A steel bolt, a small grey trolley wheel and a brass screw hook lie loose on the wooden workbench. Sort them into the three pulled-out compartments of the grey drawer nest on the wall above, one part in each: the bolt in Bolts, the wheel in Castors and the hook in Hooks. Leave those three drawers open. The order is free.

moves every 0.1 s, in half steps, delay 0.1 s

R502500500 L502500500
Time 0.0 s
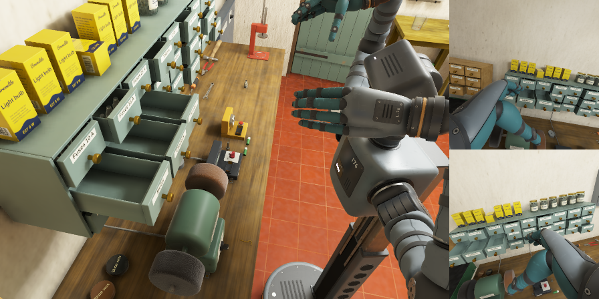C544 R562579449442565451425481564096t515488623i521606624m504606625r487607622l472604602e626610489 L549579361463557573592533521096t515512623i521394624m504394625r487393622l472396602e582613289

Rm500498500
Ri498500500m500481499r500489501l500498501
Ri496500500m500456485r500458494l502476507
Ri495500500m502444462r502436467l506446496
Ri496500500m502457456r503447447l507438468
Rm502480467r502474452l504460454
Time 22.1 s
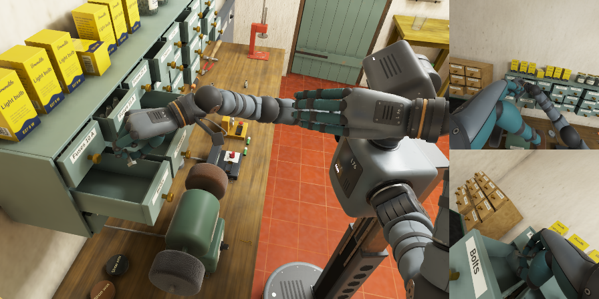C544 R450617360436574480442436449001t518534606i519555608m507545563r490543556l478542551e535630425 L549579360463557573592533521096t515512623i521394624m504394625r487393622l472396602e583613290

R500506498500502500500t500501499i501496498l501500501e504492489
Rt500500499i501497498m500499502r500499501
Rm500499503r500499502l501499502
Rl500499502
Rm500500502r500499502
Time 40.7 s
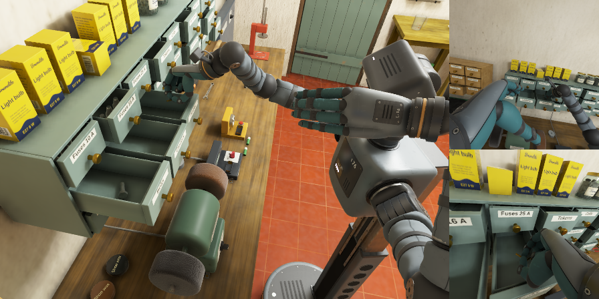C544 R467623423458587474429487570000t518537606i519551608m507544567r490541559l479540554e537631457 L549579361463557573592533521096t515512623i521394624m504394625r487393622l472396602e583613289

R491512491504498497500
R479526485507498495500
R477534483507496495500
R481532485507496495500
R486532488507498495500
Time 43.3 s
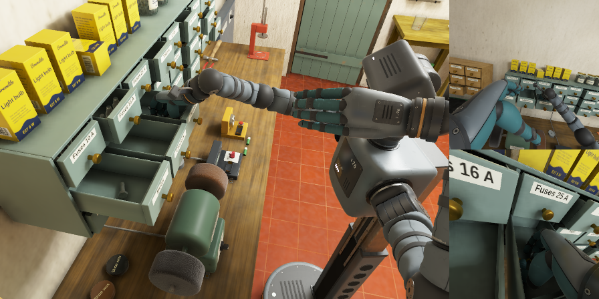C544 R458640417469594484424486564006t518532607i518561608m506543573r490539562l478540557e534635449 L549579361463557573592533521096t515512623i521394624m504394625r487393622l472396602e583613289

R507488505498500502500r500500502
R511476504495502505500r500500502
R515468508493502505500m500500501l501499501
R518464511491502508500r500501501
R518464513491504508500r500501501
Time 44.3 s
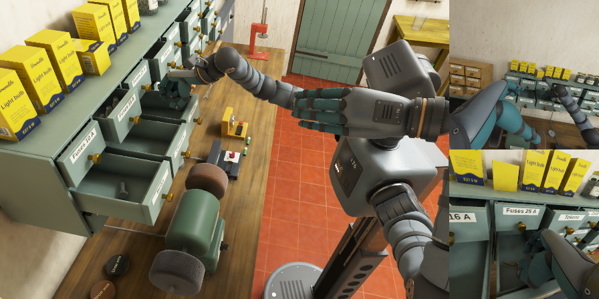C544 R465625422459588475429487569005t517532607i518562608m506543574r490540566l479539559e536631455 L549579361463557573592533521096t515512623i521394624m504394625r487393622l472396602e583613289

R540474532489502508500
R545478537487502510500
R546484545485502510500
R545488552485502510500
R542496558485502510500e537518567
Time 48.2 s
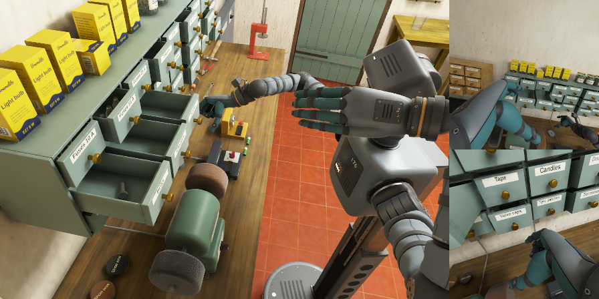C544 R485669454449569449427497568060t515496624i515598625m506543574r490540566l478539560e581653501 L549579361463557573592533521096t515512623i521394624m504394625r487393622l472396602e582613289

R456586540506494501500
R450582542508494501500
R447578545510494498500
R445574545512494496500
R445572545515492493500
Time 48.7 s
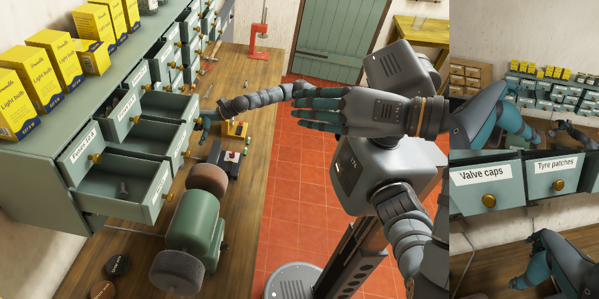C544 R473693465452572450423493564060t515496624i515598626m506543574r490540566l478539560e578662498 L549579361463557573592533521096t515512623i521394624m504394625r487393622l472396602e582613289

R445570545516490489500e441524463
R448566545518490487500e437514460
R454560542520492485500
R463550536520492485500
R472542529518492485500
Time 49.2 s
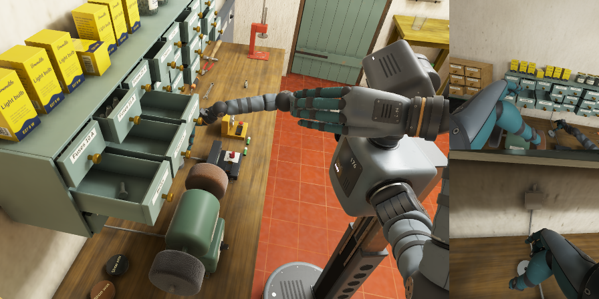C544 R459714479464584459418493556060t515496624i515598626m506543574r490540566l478539560e563668488 L549579361463557573592533521096t515512623i521394624m504394625r487393622l472396602e582613290

R481534521514492488500
R486526516513494490500
R493516509509498494500
hold
R504498497502500500500
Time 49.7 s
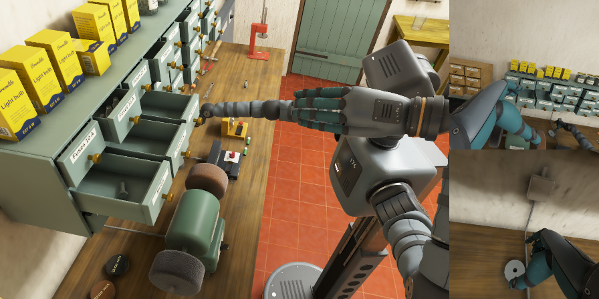C544 R453724486476592468414495550060t515496624i515598626m506543574r490540566l478539560e551668476 L549579361463557573592533521096t515512623i521394624m504394625r487393622l472396602e582613290

R504496497
hold
hold
R504504497 L502506498
R504518497e495518495 L502520498e498522498
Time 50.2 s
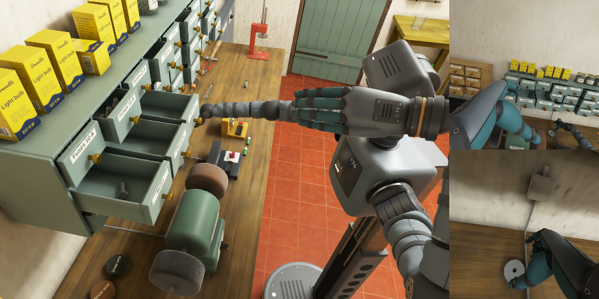C544 R453724486477592468414495550060t515496624i515598626m506543574r490540566l478539560e551668476 L549579361463557573592533521096t515512623i521394624m504394625r487393622l472396602e582613290

R506534497e497536496 L504536497e498538500
R504544499e495544493 L504548499e500548498
R504548499e492544489 L504550499e499550496
R504542497e495542493 L504544497e498546498
R504538497e495540495 L504540497e498542500
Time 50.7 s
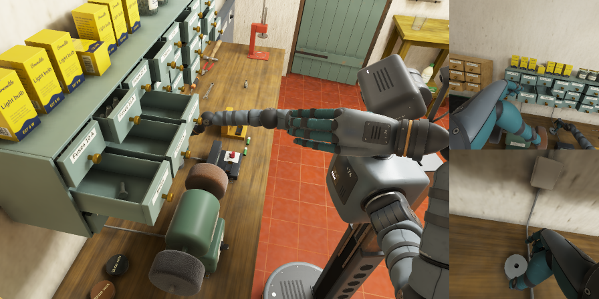C544 R453735486477592468414495550060t515496624i515598626m506543574r490540566l478539560e550677475 L549591361463557573592533521096t515512623i521394624m504394625r487393622l472396602e583623289

R506536499e497540496 L504538499e498540502
R506526497e500536502 L502528500e497534505
R504510497e500520502 L502512500e495518507
hold
hold
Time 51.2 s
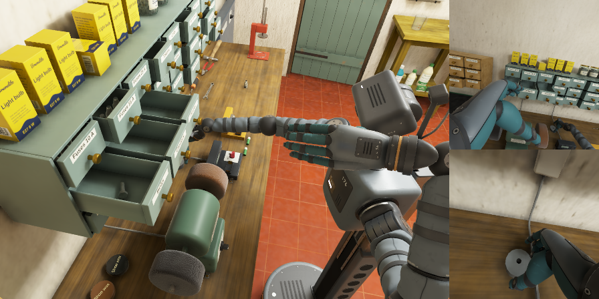C544 R453742486476592468414495550060t515496624i515598626m506543574r490540566l478539560e550687476 L548598361463557573592533521096t515512623i521394624m504394625r487393622l472396602e582632289

hold
R506500497
R504502497
R502516500
R502530498
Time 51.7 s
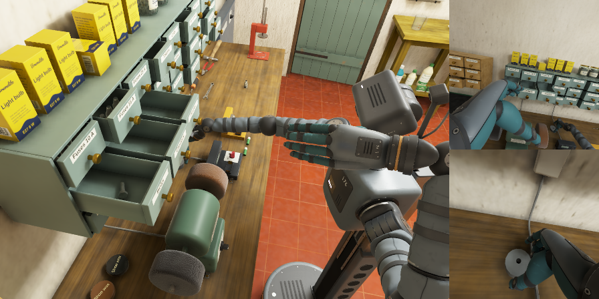C544 R453743486477592469414495550060t515496624i515598626m506543574r490540566l478539560e550687476 L549598361463557573592533521096t515512623i521394624m504394625r487393622l472396602e582631289

R503534495
R505526495
R506512497
hold
hold
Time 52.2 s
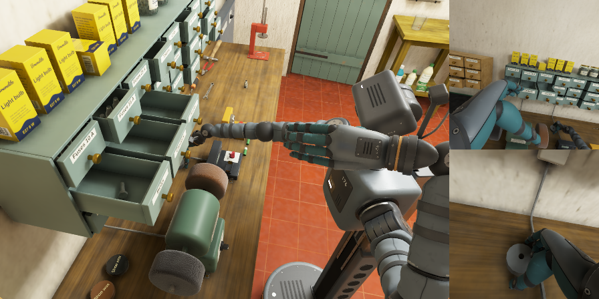C544 R453750486477592468414495550060t515496624i515598626m506543574r490540566l478539560e546688468 L548598361463557573592533521096t515512623i521394624m504394625r487393622l472396602e582631289

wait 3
Rt500506500i500496500
hold
Rt500506500i500496500
R506498497t500506500i500496500
Rt500506500i500496500
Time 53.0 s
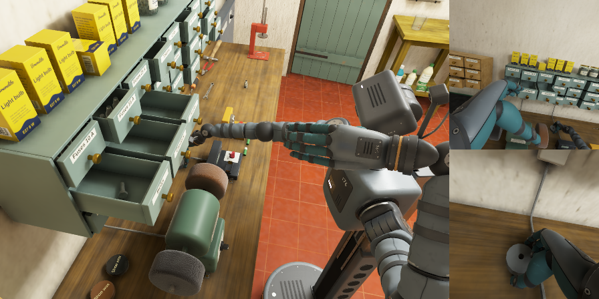C544 R453750486477592468414495550051t515502624i515593626m506543574r490540566l478539560e546688468 L549598361463557573592533521096t515512623i521394624m504394625r487393622l472396602e582631289

Rt500506500
Rt500505500i500497500
Rt500505500i500496500
Rt500505500
Rt500501500i500501500
Rt500507500i500494500m500500499r500500499l500500499
Rt501513499i501487500m500500497r500500497l501500497
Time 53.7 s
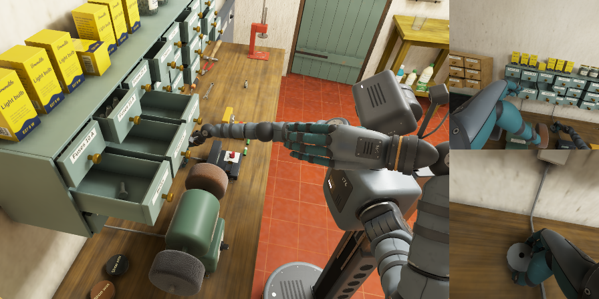C544 R453750486477592468414495550042t515509624i515589626m506543574r490540566l478539560e546688468 L549598361463557573592533521096t515512623i521394624m504394625r487393622l472396602e582631289

Rt501517499i501482500
Rm500500497r500500497
R504490497498500500500t500518498i501482499m500500497r500500497l501500497
R503482495496498503500m500500497r500500497
R502470489494498503500m500500497r500500497
R506464485492500503500t501518498m500500497r500500497l500500498
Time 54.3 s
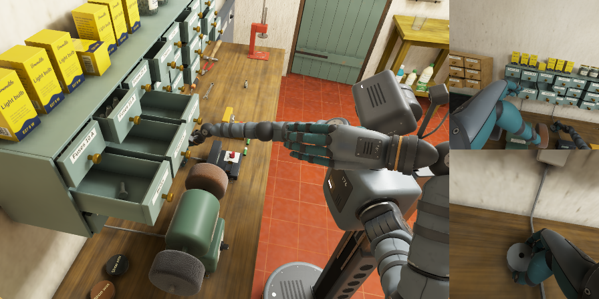C544 R452749485476591467413495550039t515511624i515587626m506543569r490540562l479539555e546688469 L548598361463557573592533521096t515512623i521394624m504394625r487393622l472396602e582631289

R507456481491500506500
R508454476491498506500t502518498m501500497r500501497l500500498
R507464481492498503500
R506482489
R503494495498500500500m500501498r499501499l500501499
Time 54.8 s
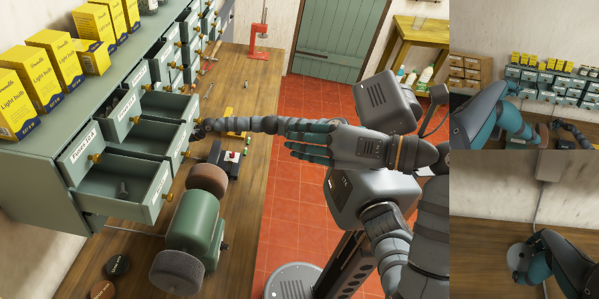C544 R453739481473588460413496549039t515511624i515587626m507543565r491540558l479540553e553688479 L549598361463557573592533521096t515512623i521394624m504394625r487393622l472396602e582631289

R504498497
hold
Rm500501499r500501499l500501499
R507482491496500503500
R510458476491500506500
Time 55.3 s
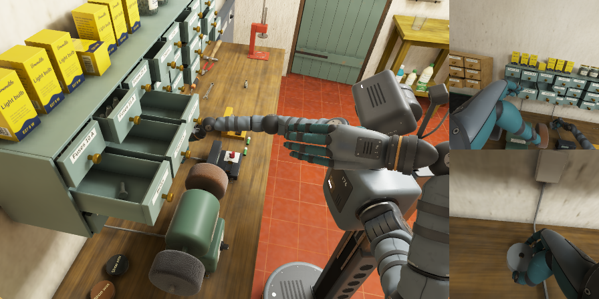C544 R453738480473587459413496549040t515511624i515587626m507545563r490541557l478541552e553688479 L548598361463557573592533521096t515512623i521394624m504394625r487393622l472396602e582632289

R518436461487500508500r500502499
R527422451484500511500
R532414446482498511500e535476539
R535414442483498509500
R539414439485498507500
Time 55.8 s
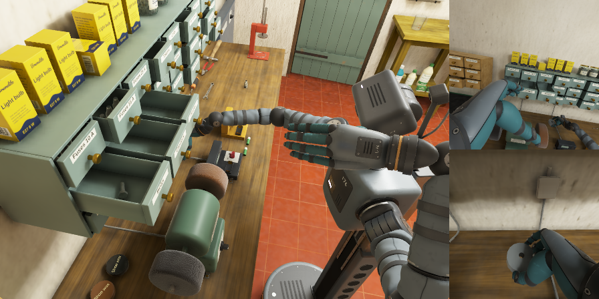C544 R458721470467579449413496550040t515511624i515587626m507545562r490543556l478541551e563684489 L549598361463557573592533521096t515512623i521394624m504394625r487393622l472396602e582631289

R541416441486496504500
R543416440486496504500
R547418440488496502500
R551420439490496502500
R553422439490496502500
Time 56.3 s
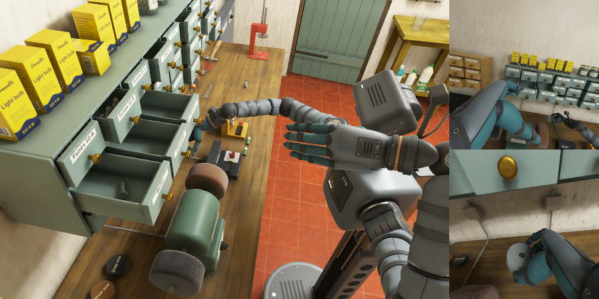C544 R469698453465571439412498548040t515511624i515587626m507545562r490543556l478541551e570677495 L549598361463557573592533521096t515512623i521394624m504394625r487393622l472396602e582632289

R555426438492494499500
R555426436494494499500
R557428436494494499500
R559432436494492499500
R559432436496492499500e474482488
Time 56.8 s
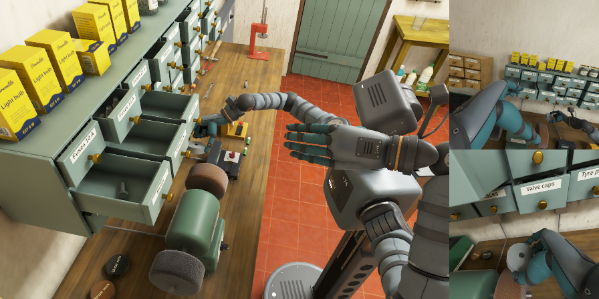C544 R484678436467567433411501545040t515511624i515587626m507545562r490543556l478541551e570673497 L549598361463557573592533521096t515512623i521394624m504394625r487393622l472396602e582632289

R557430436495492497500e465478483
R555430436498494498500
R551428437498494500500
R543424440498494502500
R537424443499494504500
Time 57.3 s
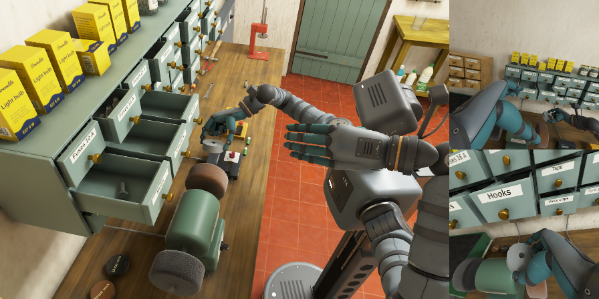C544 R499659419472565429408503539040t515511624i515587626m507545562r490543556l478541551e561667491 L549598361463557573592533521096t515512623i521394624m504394625r487393622l472396602e582632289

R528424447499496504500
R514420449499498506500
R500416451499500508500
R484410454499504508500
R471410458501506508500
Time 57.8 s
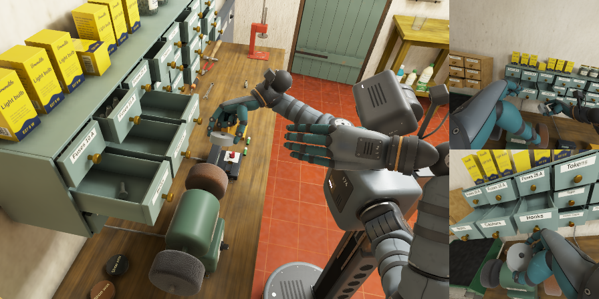C544 R504637404470563428407499537040t515511624i515587626m507545562r490543556l478541551e546654477 L549598361463557573592533521096t515512623i521394624m504394625r487393622l472396602e582631289

R459412462503510508500
R446422464503516508500
R430434469507520505500
R421452472508524501500
R420474479510528498500e506452424
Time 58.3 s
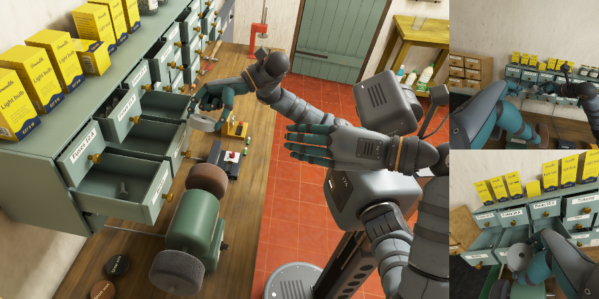C544 R489614393459564435412492547040t515511624i515587626m507545562r490543556l478541551e541636457 L549598361463557573592533521096t515512623i521394624m504394625r487393622l472396602e582631289

R426494484512526498500
R438506490510524498500
R448516492508520499500
R459520495508518499500
R475516498506512499500
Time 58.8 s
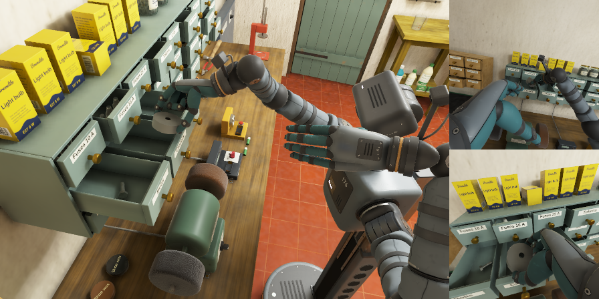C544 R470613388449571452425489565040t515511624i515587626m507545562r490543556l478541551e543627437 L549598360463557573592533521096t515512623i521394624m504394625r487393622l472396602e582631289

R490508500
hold
hold
hold
hold
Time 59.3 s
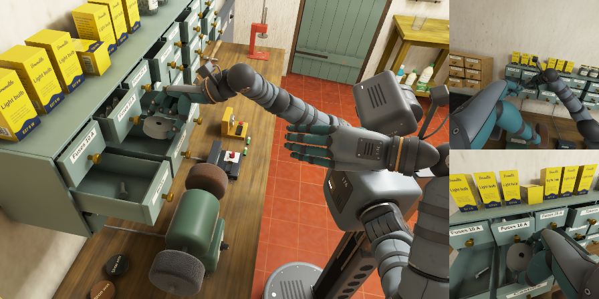C544 R466616388447573457428488568040t515511624i515587626m507545562r490543556l478541551e543627432 L549598361463557573592533521096t515512623i521394624m504394625r487393622l472396602e582631290

hold
hold
hold
R503500506
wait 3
R496510501504506499500
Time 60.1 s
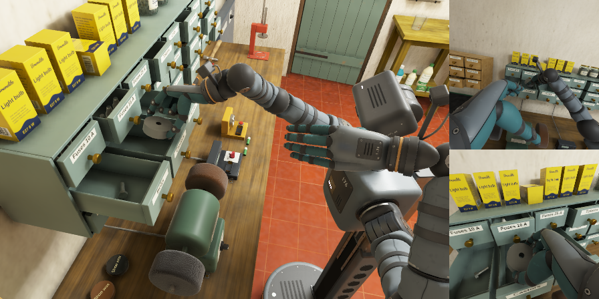C544 R466616388447573457428488568040t515511624i515587626m507545562r490543556l478541551e543627433 L549598361463557573592533521096t515512623i521394624m504394625r487393622l472396602e582631289

R487522496506510499500
R485524494506510499500
R484520499506508499500
R484518501508508501500
R484518501509508503500e507498468
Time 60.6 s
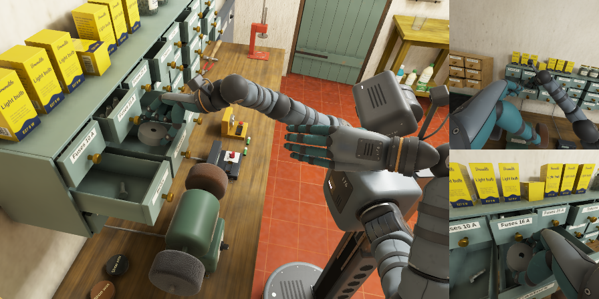C544 R462621387445575464433485572040t515511624i515587626m507545562r490543556l478541551e543628427 L548598360463557573592533521096t515512623i521394624m504394625r487393622l472396602e582631289

R486518500508508501500e509498468
R490516502508508501500e507502466
R492520499510506500500e507506466
R492520499510506500500e509510468
R494522499508506501500e505512469
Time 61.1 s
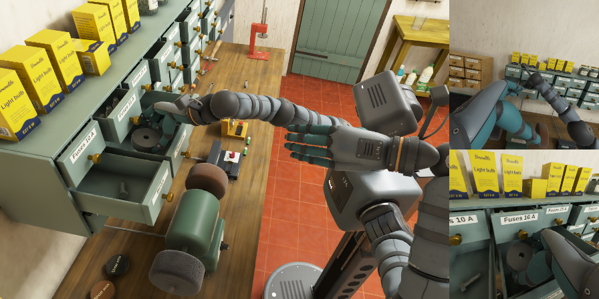C544 R457626386442578475438478575040t515511624i515587626m507545562r490543556l478541551e544628419 L549598360463557573592533521096t515512623i521394624m504394625r487393622l472396602e582631289

R494524499508504501500e503516471
R496522501508504501500
R498518502
R503510504502502500500
R505502505502500500500
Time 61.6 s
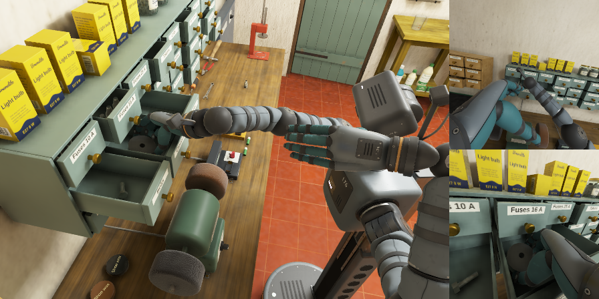C544 R454632385441579483441472576040t515511624i515587626m507545562r490543556l478541551e545631413 L549598360463557573592533521096t515512623i521394624m504394625r487393622l472396602e582631290

hold
hold
hold
hold
R507502507
hold
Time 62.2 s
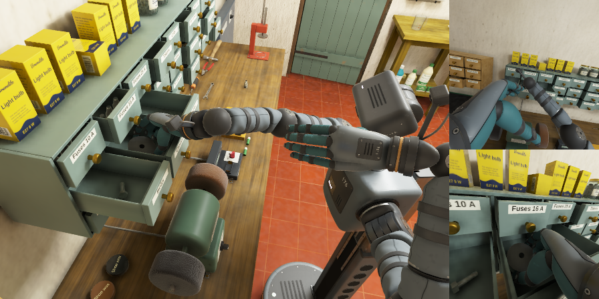C544 R454632385441579484441472576040t515511624i515587626m507545562r490543556l478541551e545631412 L549598361463557573592533521096t515512623i521394624m504394625r487393622l472396602e582631290

hold
R507500505
hold
hold
Rt501509499i501491500
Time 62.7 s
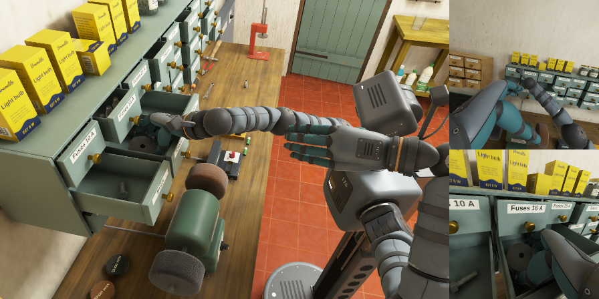C544 R454632386441579484441472576040t515511624i515587626m507545562r490543556l478541551e545631414 L549598360463557573592533521096t515512623i521394624m504394625r487393622l472396602e582631290

Rt500499500i500499500
Ri500501500
Rt500499500i500502500
Rt500499500i500502500
Rt500498500i500503500
Rt500496500i500502500m500499502r500499501l500499501
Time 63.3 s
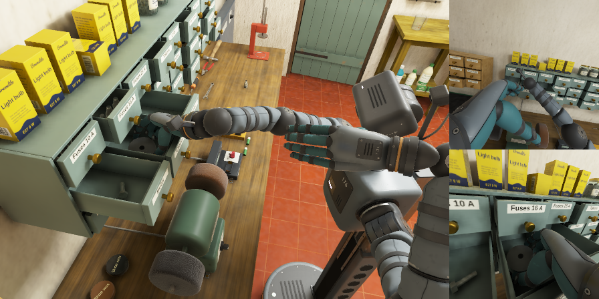C544 R454632386441579484441472576044t515508624i515589626m507545562r490543556l478541551e545631414 L549598360463557573592533521096t515512623i521394624m504394625r487393622l472396602e582631290

Rt500496500i500501500m500499506r500499502l501498503
R507498505498500500500i500499500r500497503
R511488506496498501500m500499505r500497503
R513480508492496501500r500498503l500500502
R515476508490496502500t500499500m500500502l500500503
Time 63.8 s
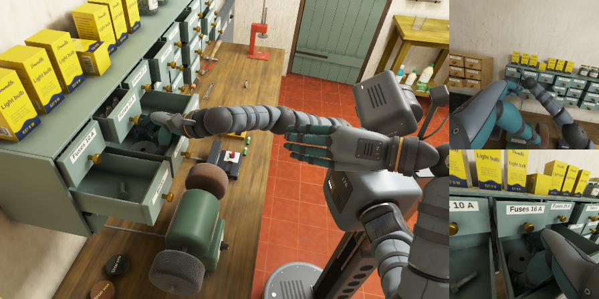C544 R454631386441579483441473576048t515504624i515590626m507544568r490541559l479539554e545631415 L548598360463557573592533521096t515512623i521394624m504394625r487393622l472396602e582631290

R515476508490494500500m500500503r500500502
R517478507492494499500m499500504r500500502l500500504
R518480509492494499500r500500502l500500502
R517482507490494500500r500500502e502486526
R519482507490494500500m500500501r500500502l501500501e504484526
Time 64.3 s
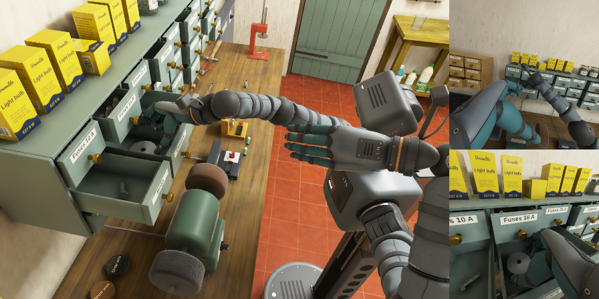C544 R458625387442577473437479575048t515503624i515590626m506543573r490540562l478539558e544628422 L549598360463557573592533521096t515512623i521394624m504394625r487393622l472396602e582631290

R522482509492492499500r500500502
R524482508492492499500r500500502l501500501
R523482506492492499500r500500502l500500501
R523480506492492499500
R524476510492490501500
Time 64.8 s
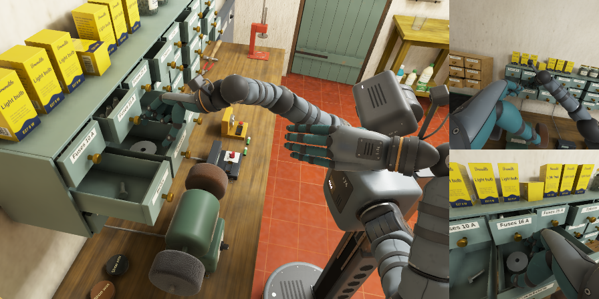C544 R463620387445575463432486572048t515503624i515590626m506543574r490540565l479539559e545624430 L549598361463557573592533521096t515512623i521394624m504394625r487393622l472396602e582631289

R518478511494492503500
R509490509
hold
hold
hold
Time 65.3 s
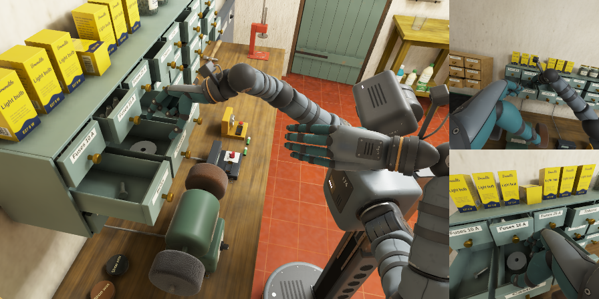C544 R466616388446573457428487569048t515503624i515590626m506543574r490540566l479539560e545623435 L549598361463557573592533521096t515512623i521394624m504394625r487393622l472396602e582631289

hold
hold
R503498504
hold
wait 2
R524494512t500494500i500506500
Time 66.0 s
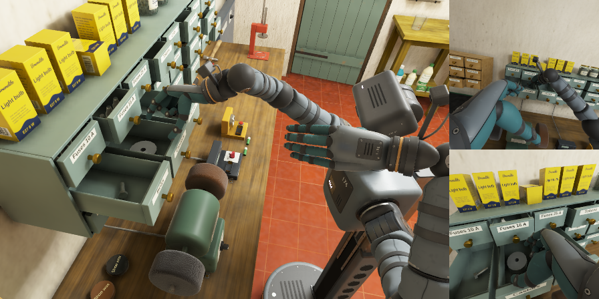C544 R466616388446573457428488569048t515503624i515590626m506543574r490540566l479539560e545623435 L549598360463557573592533521096t515512623i521394624m504394625r487393622l472396602e582631289

R546488521t500488500i500512500
R559482527t500487499i500513498
R565482528
R563484526
R556486523e515488532
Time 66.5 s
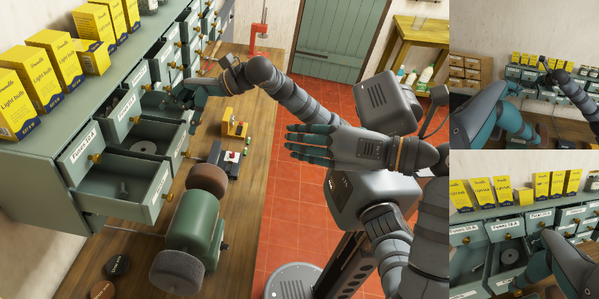C544 R477612393446572457429487569067t515491624i515603624m506543574r490540566l479539560e547622444 L549598361463557573592533521096t515512623i521394624m504394625r487393622l472396602e582631289

R548490521t500499500
R541492518
R533494515
R526494512
R515496508
